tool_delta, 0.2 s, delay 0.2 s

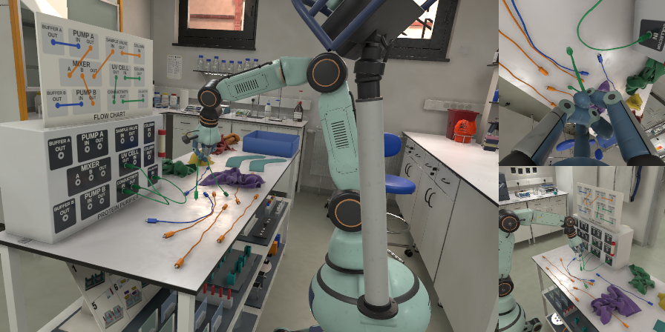R -136 284 1108, -11 93 35, -31 -37 88, 18, tips 0 31 94, -4 -3 134, 13 -7 112. Base. Camera 455, 2 25 97, 100 -8 0

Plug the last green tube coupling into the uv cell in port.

R511504503500500500504t500497508i498500498m505496485
